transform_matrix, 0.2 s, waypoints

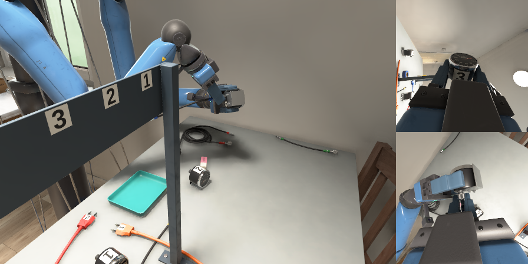R 516 66 277, 42 40 -81, 65 -76 -4, 15. L 555 84 273, 61 -71 34, -23 25 94, 56. Base. Camera 702 -648 558, -29 83 -48, 94 34 2
right matrix: 0.633 0.649 0.422 0.516 0.513 -0.760 0.399 0.066 0.580 -0.037 -0.814 0.277; gripper: 0.015
left matrix: 0.756 -0.226 0.614 0.555 0.654 0.253 -0.712 0.084 0.006 0.941 0.340 0.273; gripper: 0.056
base: 0.000 0.000 0.000

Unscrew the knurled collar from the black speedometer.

right matrix: 0.488 0.597 0.636 0.517 0.689 -0.712 0.140 0.066 0.537 0.370 -0.758 0.275; gripper: 0.000
left matrix: 0.756 -0.223 0.615 0.554 0.654 0.252 -0.713 0.084 0.004 0.942 0.337 0.273; gripper: 0.047
